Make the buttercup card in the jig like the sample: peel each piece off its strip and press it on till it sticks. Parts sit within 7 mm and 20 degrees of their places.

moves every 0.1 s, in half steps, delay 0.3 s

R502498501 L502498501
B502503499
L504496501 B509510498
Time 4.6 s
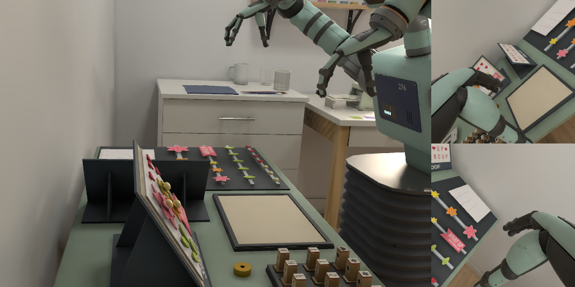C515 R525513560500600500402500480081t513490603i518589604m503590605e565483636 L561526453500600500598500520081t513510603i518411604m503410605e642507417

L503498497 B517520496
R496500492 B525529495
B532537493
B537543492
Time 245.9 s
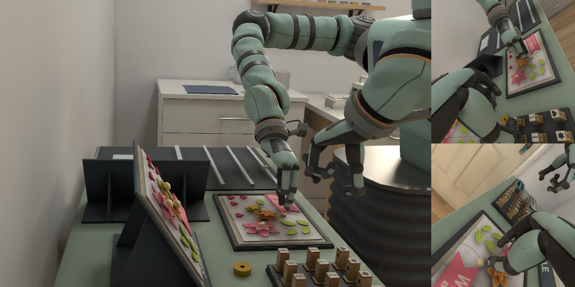C515 R536575444502598483514482403009t513524605i513555605m505537562e525502539 L542553398500600500559500419026t513487591i513435592m506464563e621484369

R506494524
hold
hold
R503498503
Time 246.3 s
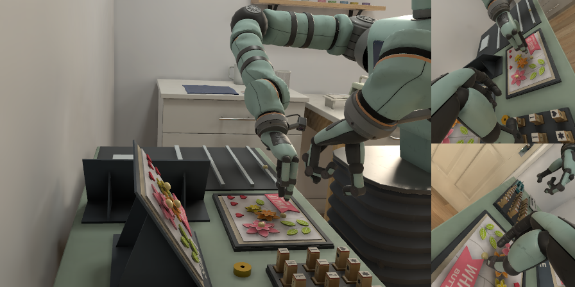C515 R536574449502598482514482403009t513524605i513555605m505537562e524501543 L542553398500600500559500419026t513487591i513435592m506464563e621484369

hold
hold
Rt500496501i500505501
Rt499486502i499516502
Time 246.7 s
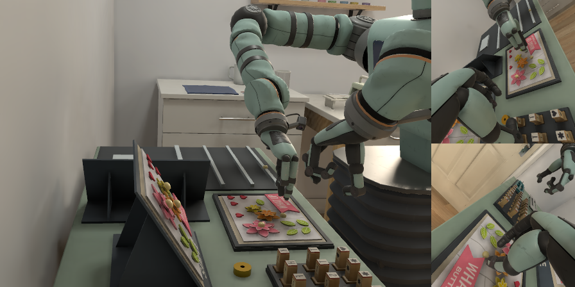C515 R536574449502598483514483403009t513524605i513555605m505537562e524501544 L542553398500600500559500419026t513487591i513435592m506464563e621484369

Rt500474500i500527500
Rt500471498i500528498
Rt501478497
hold
hold
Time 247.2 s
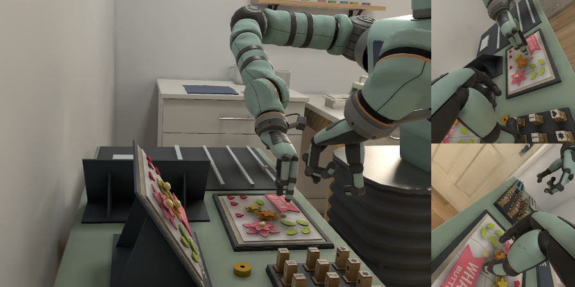C515 R536574449502598483514483403029t512511606i512570607m505537562e524501544 L542553398500600500559500419026t513487591i513435592m506464563e621484369

hold
R505498507503516500500t499501500i500494501
R507498511504530498500t499507501i500488496
R504498511503536497500t500510498i500484489
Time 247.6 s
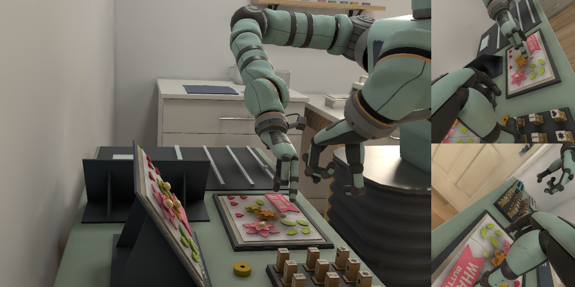C515 R536574449502598483514483403060t513490603i512588604m505537562e524501544 L542553398500600500559500419026t513487591i513435592m506464563e621484369

R504496511503538497500t500513493i500487487
R504496511504538498500t500512487i500492491
R502496510504536498500t500510488i500497496
R502498510503536497500t500503499
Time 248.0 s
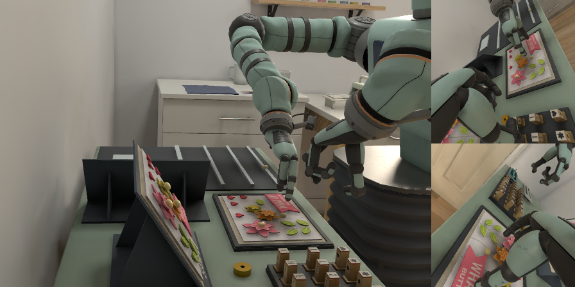C515 R537574451500599485493485401043t513498603i513572597m505537562e523510549 L542553398500600500559500419026t513487591i513435592m506464563e621484369

R504498511503536497500t500503501i501495499m500500498
R504496511504536498500t500500499i500499500m500500501e502506486
R504496511504536498500t500503497i500498500m501500500e501502483
R504498511504536498500t500505497i500497500m500500498e503504481
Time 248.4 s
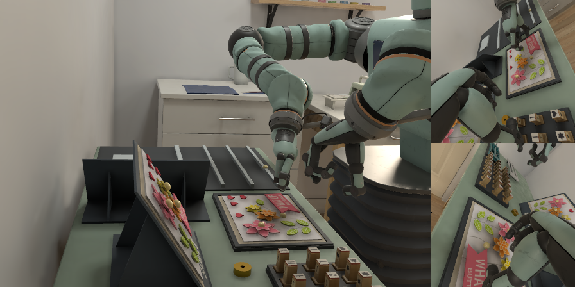C515 R537574453498599488469488406030t513509593i513567591m505537562e523514549 L542553398500600500559500419026t513487591i513435592m506464563e621484369

R502498510504536498500t500501498i500502501m500500501e502502479
R502496510504536498500i500503500m500500501
R504498511504536498500
R502498513504536498500
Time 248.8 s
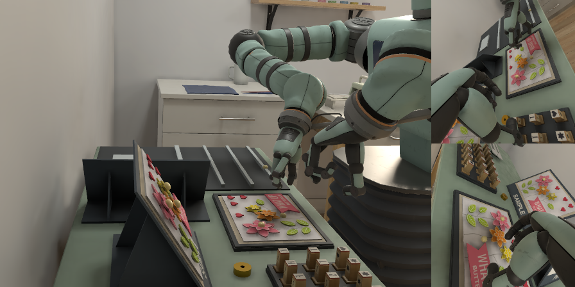C515 R537574455497600491444491418026t513512592i513564591m506537561e524515546 L542553398500600500559500419026t513487591i513435592m506464563e621484369

R504498511503536497500
R502498510503536497500
R502498510504536498500
R502500510504536498500
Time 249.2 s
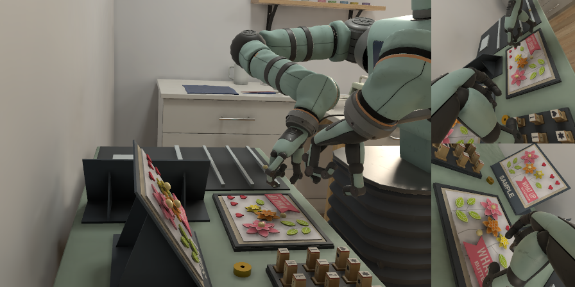C515 R537574457497600495424495436028t513511591i513567591m506536562e525515541 L542553398500600500559500419026t513487591i513435592m506464563e621484369

R502502510504534498500
R504504508504528498500
R502506507504522498500
R502506504501514498500
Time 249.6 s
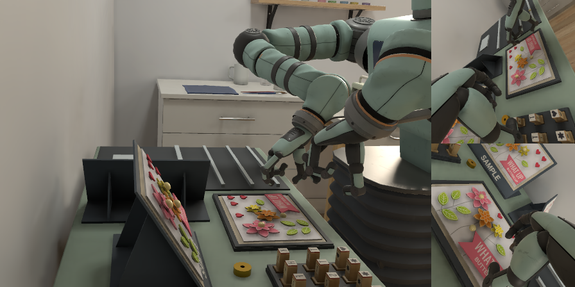C515 R537574459498600498409498459028t513511591i513567591m506536562e526514535 L542553398500600500559500419026t513487591i513435592m506464563e621484369

R502506504500508500500
R502508504500504500500
R503508503500502500500
R502506501
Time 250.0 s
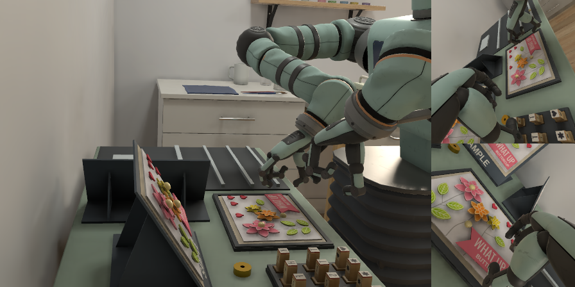C515 R537576460500600500403500475028t513511591i513567591m506536562e527513530 L542553398500600500559500419026t513487591i513435592m506464563e621484369

R502504501
R502502501
hold
hold
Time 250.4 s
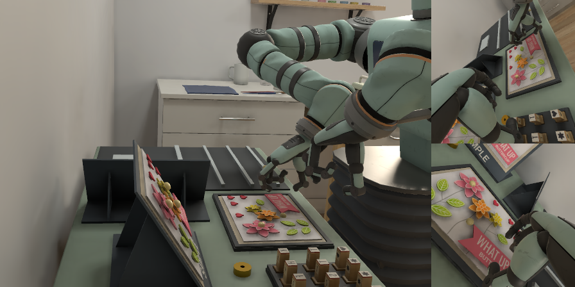C515 R537579460500600501403500477028t513511591i513567591m506536562e528514530 L542553398500600500559500419026t513487591i513435592m506464563e621484369

hold
R502514504
R499528504
R500526503
R502516501
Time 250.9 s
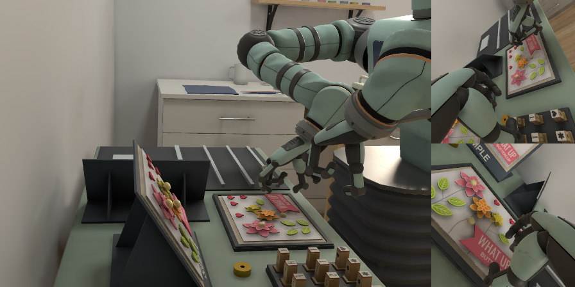C515 R537579460500600501403500477028t513511591i513567591m506536562e528515530 L542553398500600500559500419026t513487591i513435592m506464563e621484369

R503506503
hold
hold
hold
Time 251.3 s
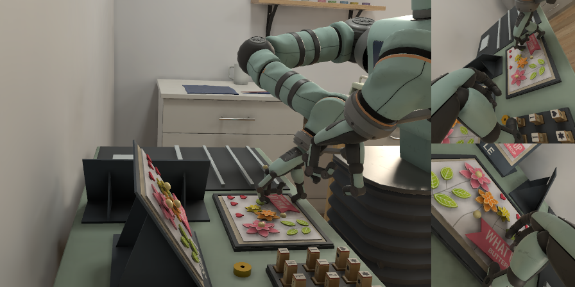C515 R537585460500600501403500477028t513511591i513567591m506536562e528519530 L542553398500600500559500419026t513487591i513435592m506464563e621484369

Rt500505500i500495501
hold
Ri500495500
R502498501t500503500
Ri500498500
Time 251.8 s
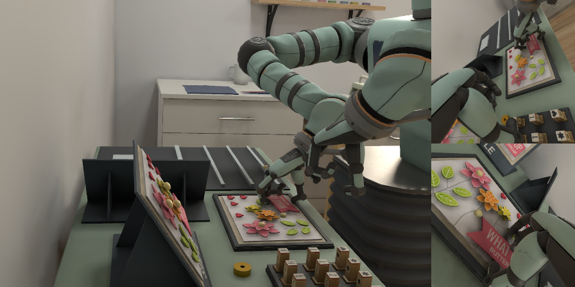C515 R537585461500600501403500477025t513513591i513565591m506536562e528519530 L542553398500600500559500419026t513487591i513435592m506464563e621484369

Rt500497500i500499500
Rt500499499i500497499m500500499
Rt500501499i500496499m500500497
Ri500495499
Rt500503500m500500497
Rm500500497
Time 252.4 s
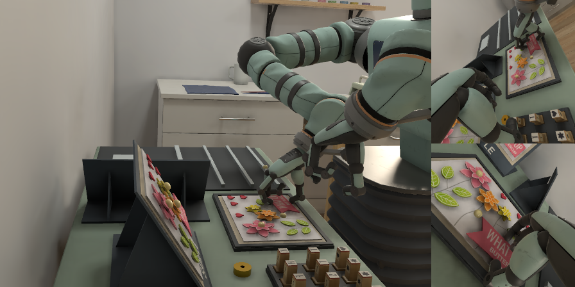C515 R537585460500600501403500477020t513516590i514561591m506537561e528519530 L542553398500600500559500419026t513487591i513435592m506464563e621484369

Ri501495499
Rm500500497
R502496501i501495499
R502494501i500496499
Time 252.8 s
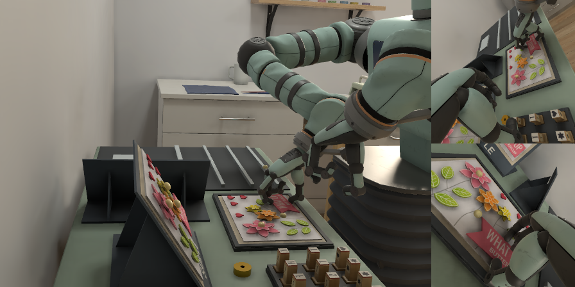C515 R537585460500600501403500477019t513517590i514560591m506537558e528519530 L542553398500600500559500419026t513487591i513435592m506464563e621484369

R502490501t500501499
Rt500500499i500497499m500500501
Ri500498499
R502496504m500500502
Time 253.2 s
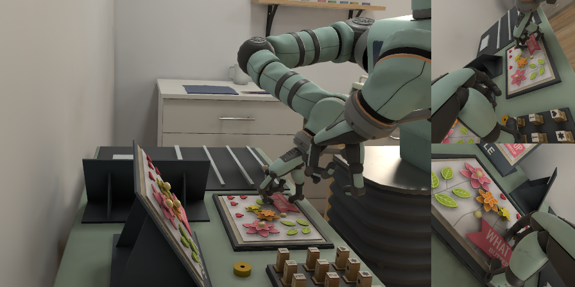C515 R537585460500600501403500477019t513517591i514560592m506537555e528519530 L542553398500600500559500419026t513487591i513435592m506464563e621484369

Rm500500502
Rt500502500i500497499
R500498503498508499500m500500499
R497498503498518499500i500496499
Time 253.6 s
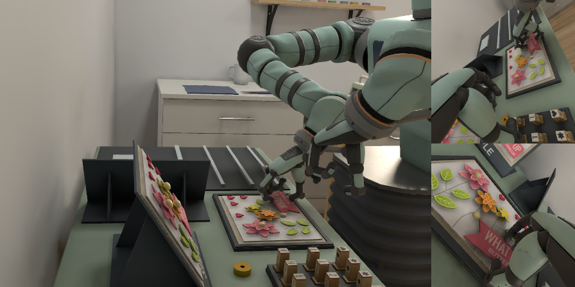C515 R537584461500600501403500477019t513516590i514560591m506537557e528518530 L542553398500600500559500419026t513487591i513435592m506464563e621484369

R497500503500520500500
R500502503t500501499i500497499
R502504501t500500499i500498499
R502504501m500500501
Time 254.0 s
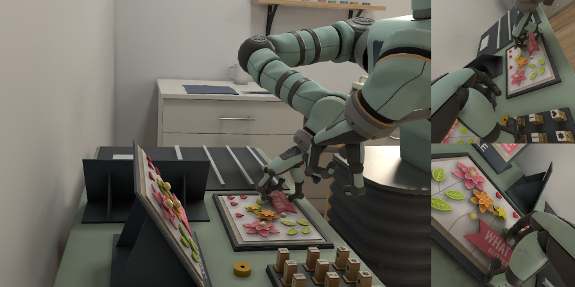C515 R537584461500600500401500487019t513517591i514560591m506537556e529518528 L542553398500600500559500419026t513487591i513435592m506464563e621484369

Ri500499500m500500502
Rt500502500i500497500
Rt500503500i500496499m500501500
Ri501496499m500500498
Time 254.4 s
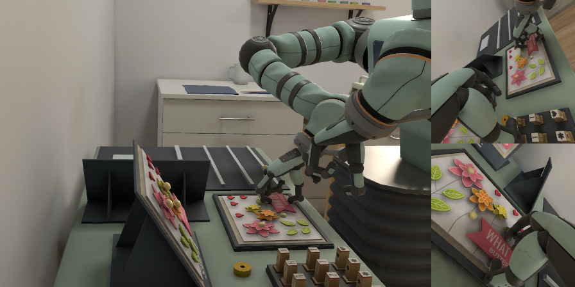C515 R537585461500600500401500488019t513516590i514560591m506536558e529518528 L542553398500600500559500419026t513487591i513435592m506464563e621484369

hold
Rt500501500i500498500m500500499
Rt500499500i499500500m500500501
Ri500501500
Rt500498500i500502500
Rt500497500i500503500m500500501
Rt498496500i499504500
Rt499496500i499505500
Rt500499500
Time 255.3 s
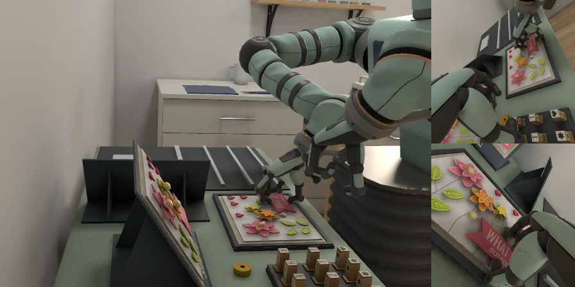C515 R537585461500600500401500488021t513516590i514561591m506537557e529519528 L542553398500600500559500419026t513487591i513435592m506464563e621484369

Rt501500500i499504501
hold
R500494503
R500486503i499503501
R487484500499500504500
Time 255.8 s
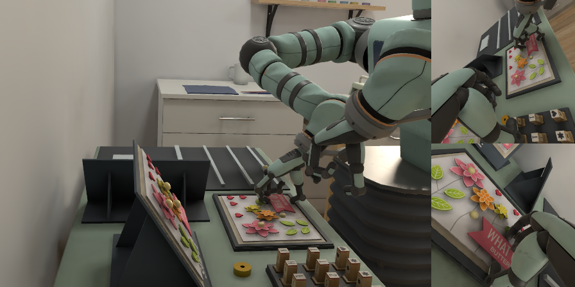C515 R537585461500600500401500488025t513512590i513564591m506537558e529519528 L542553398500600500559500419026t513487591i513435592m506464563e621484369

R466486497498500512500m500500502
R464490499500500513500i500499499m500500503
R483494501499500507500m500500503
Ri500499500m500500502
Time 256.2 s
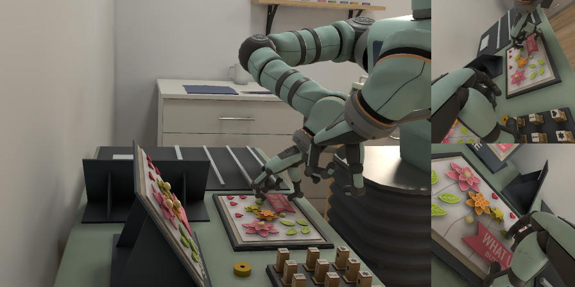C515 R534583460498600500401498488027t513512590i513567592m506537558e529517528 L542553398500600500559500419026t513487591i513435592m506464563e621484369

Rm500500502
hold
R503500503
R502504501
R502506501
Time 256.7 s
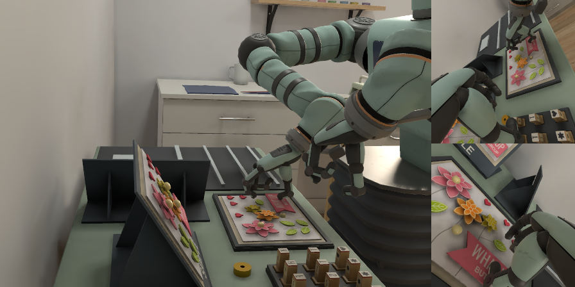C515 R530583460493600499401493488026t513512590i513566591m506537562e529517528 L542553398500600500559500419026t513487591i513435592m506464563e621484369

R502506501
R502504501t501500500
hold
R500504503
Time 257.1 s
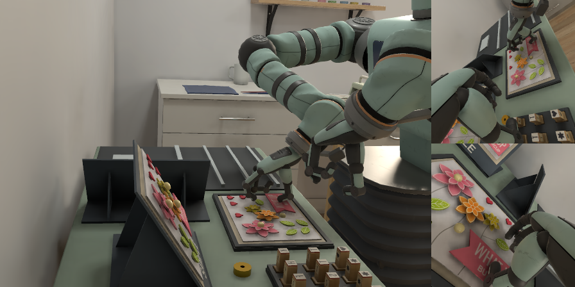C515 R530584460493600499401493488026t512513590i513566591m506537562e529518528 L542553398500600500559500419026t513487591i513435592m506464563e621484369

Rt502499501
hold
R500498503t502504501i501494500
R500486503t501509500i501489500
R501480498500492500500t501511500i501488500
R505480491500478500500i501495500
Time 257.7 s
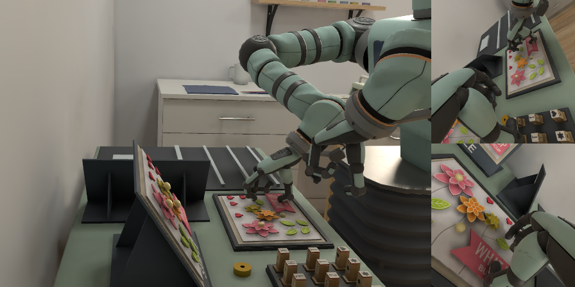C515 R530584460494600499401494488025t513513590i513566592m506537562e529518528 L542553398500600500559500419026t513487591i513435592m506464563e621484369

R509486486500468500500t501505500i501495500
R509494486501464498500t500504500
R506498487501464498500t499495499i500497499
R507498485501464498500t500497500i500499500
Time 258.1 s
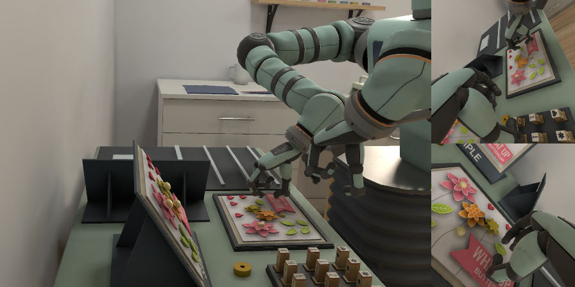C515 R531581458494600499403494477010t514524590i515555592m506537562e528517530 L542553398500600500559500419026t513487591i513435592m506464563e621484369

R507498485501464498500t500501500
R507498485501464498500t500502500i500498500m500500499
R509496486500464497500t500501500i499500500m499500500
R508496488500464497500i500500499e495494512
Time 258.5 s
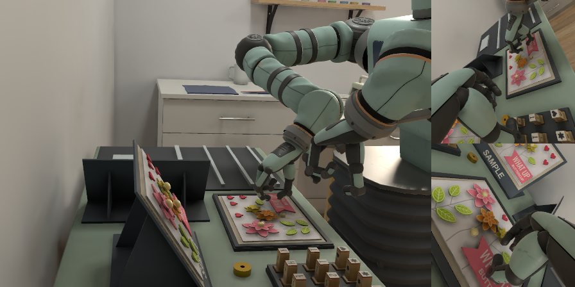C515 R532581455495600499413496452009t514522590i515552591m506537562e527518533 L542553398500600500559500419026t513487591i513435592m506464563e621484369

R506498487501464498500t500503499i500498499m500500499e497494510
R507498485501464498500t500502500i500501500m500500501e498496506
R507498485500464497500i500499500m501500500e498496506
R507498485500464497500i500501501m500500501
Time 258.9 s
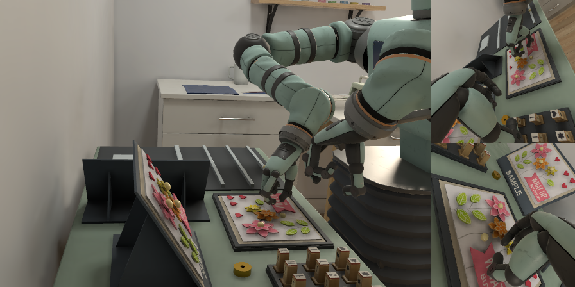C515 R534581451497600499429497430007t514524590i515551591m505537562e526517536 L542553398500600500559500419026t513487591i513435592m506464563e621484369

R506496487501464498500
R508498488501464498500
R506500490501472498500
R504500495
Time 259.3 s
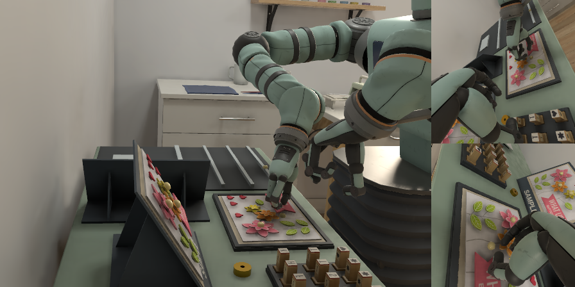C515 R535581447499600500454499411005t514526590i515551592m505536562e526516537 L542553398500600500559500419026t513487591i513435592m506464563e621484369

R502500501
hold
hold
hold
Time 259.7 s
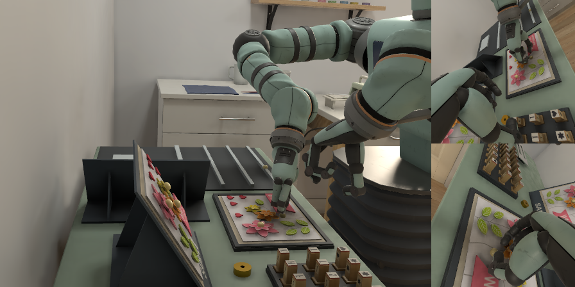C515 R536582445500600500466500406005t514526590i515552592m505536563e526515536 L542553398500600500559500419026t513487591i513435592m506464563e621484369

R502488501
R502480501
R502474501
R503472503
R503482503
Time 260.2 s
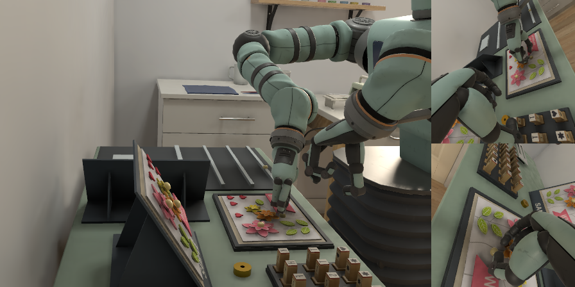C515 R536581446500600500465500406005t514526590i515552592m505536563e526515536 L542553398500600500559500419026t513487591i513435592m506464563e621484369

hold
hold
hold
Rt501498503i499504504
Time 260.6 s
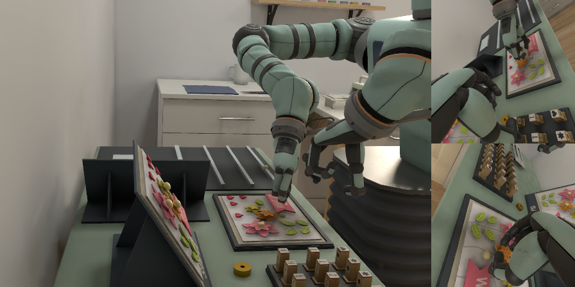C515 R536577446500600500465500406005t514526590i515552592m505536563e525512537 L542553398500600500559500419026t513487591i513435592m506464563e621484369

Rt500489511i497516512
Rt501475514i497529513
Rt499469510i499529507
Rt499475503i501521500
Rt498487499
Rt498494499
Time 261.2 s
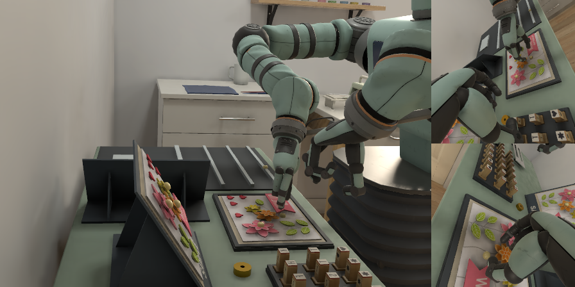C515 R536577445500600500465500406033t515510603i512575606m505536563e525512536 L542553398500600500559500419026t513487591i513435592m506464563e621484369

Rt499497499
R502496501498498499500t500505501i500497501
R500496497494490500500t500512501i500492501
R500498494493482502500i500488501
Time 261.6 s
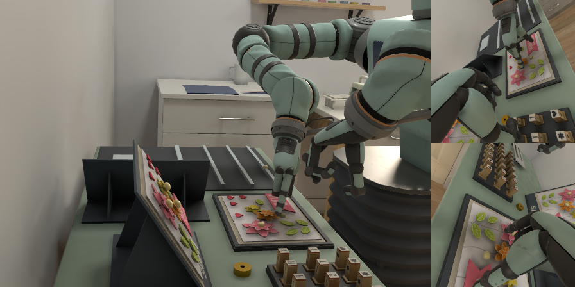C515 R536577445500600500465500406059t513490603i513588604m505536563e525512536 L542553398500600500559500419026t513487591i513435592m506464563e621484369

R499498492490480502500t500511500i500490500
R499498492490480502500t500510500i500494499
R499498492490480502500t500512500i500494499
R498498490492478501500t500511500i500490500
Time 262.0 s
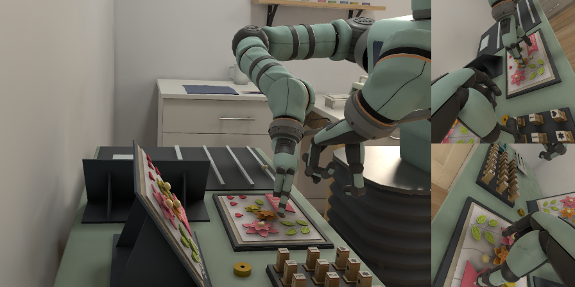C515 R536577444499600497474497403043t513501605i513577607m505536563e525513537 L542553398500600500559500419026t513487591i513435592m506464563e621484369

R498496490492478501500t500509500i500489500
R501496490490480502500t500500499i500499500
R499498492490480502500t500506499i500494499m500500498
R501500493492480501500t500502500i500496500m500500499e501494493
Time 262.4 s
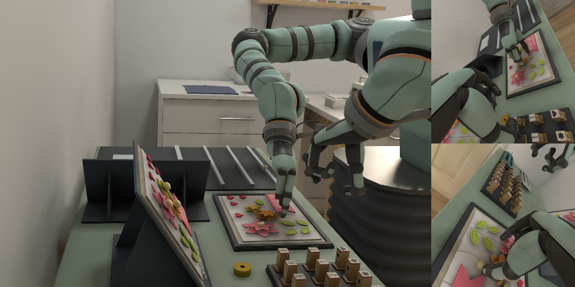C515 R535577441500599490490490401025t513514605i513567606m505536563e525514539 L542553398500600500559500419026t513487591i513435592m506464563e621484369

R501500496494488500500t500501500i500496499
R503502500t500505499i500493499m500500498
R503502503t499500500i499500500m500500501
hold
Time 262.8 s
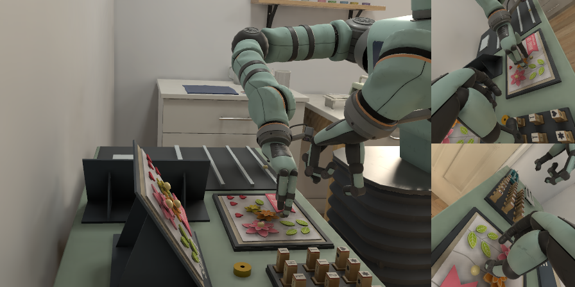C515 R534577439501599483505483402018t513518604i513561605m505536561e525514538 L542553398500600500559500419026t513487591i513435592m506464563e621484369

Rt500498501
Ri500501500
hold
hold
hold
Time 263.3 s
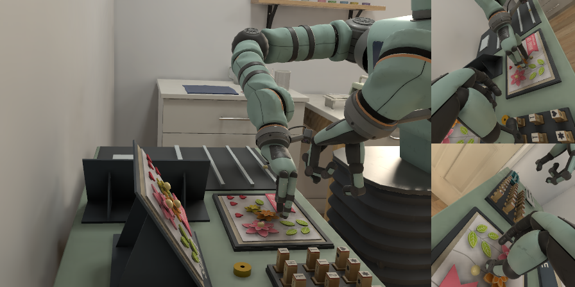C515 R534578439501599483505483402018t513518605i513561605m505536562e525514538 L542553398500600500559500419026t513487591i513435592m506464563e622484369

R503500500
R504504498
R504506501497498500500
R503506503
R502504501500500500500
R502502501
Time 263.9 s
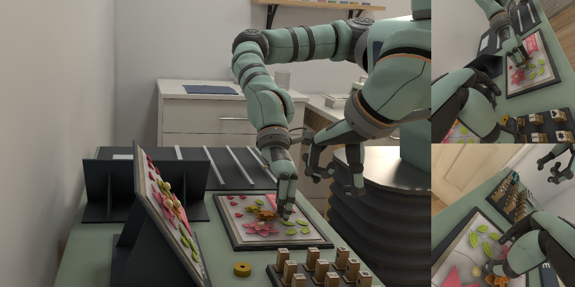C515 R535579438501598483505483402018t513518605i513561605m505536562e525515537 L542553398500600500559500419026t513487591i513435592m506464563e621484369

R503500503
hold
hold
hold
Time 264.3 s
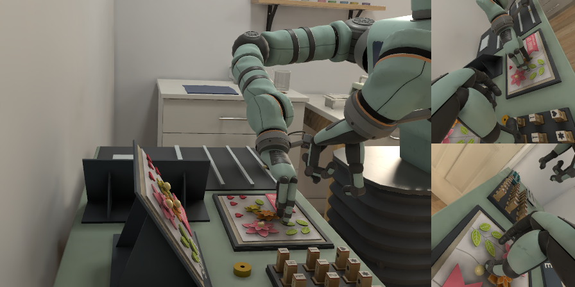C515 R535580438501598482506482402018t513518605i513561605m505536562e526516537 L542553398500600500559500419026t513487591i513435592m506464563e621484369

R500498506
R501498508
R504498511t500499499
R504498511
R504496511
